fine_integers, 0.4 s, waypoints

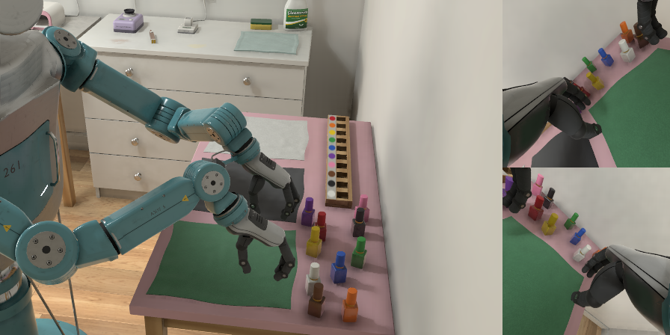R 668 -23 828, 0 0 -100, 99 15 0, 44, tips 15 17 124, 21 76 125, 4 76 126. L 635 168 827, 0 0 -100, -99 -15 0, 44, tips 15 -17 125, 21 -76 125, 4 -76 125. Base. Camera 866 -871 1560, -22 83 -51, 96 27 3
66797,-2280,82764,20438,23818,-34,4385,1511,1721,12414,2103,7613,12519,422,7600,12550,63514,16836,82748,-23779,20484,16,4404,1532,-1721,12479,2104,-7610,12549,419,-7640,12504,0,0,0

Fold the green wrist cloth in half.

67400,-2325,81941,20432,23812,-21,4350,1545,1772,12486,2098,7566,12590,423,7621,12556,64115,16975,81783,-23782,20499,-2,4440,1545,-1695,12479,2101,-7641,12591,420,-7660,12509,0,1,0
